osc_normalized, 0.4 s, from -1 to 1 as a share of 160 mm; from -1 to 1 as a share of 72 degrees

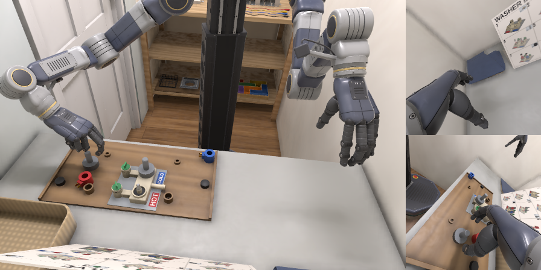R 352 -501 86, 1 1 -100, 34 94 1, 64, tips 15 7 124, 24 87 126, 6 86 125, -10 40 66, -22 39 59. L 582 81 257, 2 -1 -100, -100 2 -2, 96, tips 15 12 123, 21 -106 124, 4 -106 125, -13 -107 122, -28 -104 102. Base. Camera 965 -286 657, -73 15 -67, 17 99 4

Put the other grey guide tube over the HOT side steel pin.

[-0.010, -0.002, -0.151, 0.000, 0.000, 0.000, -0.14, -0.001, 0.030, 0.000, -0.003, -0.026, 0.000, 0.000, -0.028, 0.000, 0.000, 0.000, 0.000, 0.000, 0.000, 0.000, 0.000, 0.000, 0.000, 0.000, 0.000, 0.000, -1.00, 0.000, 0.000, 0.000, 0.000, 0.000, 0.000, 0.000, 0.000, 0.000, 0.000, 0.000, 0.000, 0.000, 0.000, 0.000, 0.000, 0.000, 0.000]
